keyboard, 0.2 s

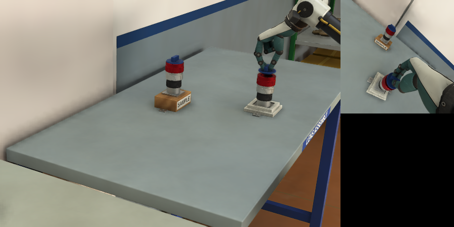R 309 432 1534, 0 100 0, -87 0 50, 5, tips 16 38 124, 25 57 126, 6 58 125, -10 43 56, -22 41 51. Base. Camera 575, 2 36 93, 100 -4 0

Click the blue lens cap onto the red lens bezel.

> f6 x5
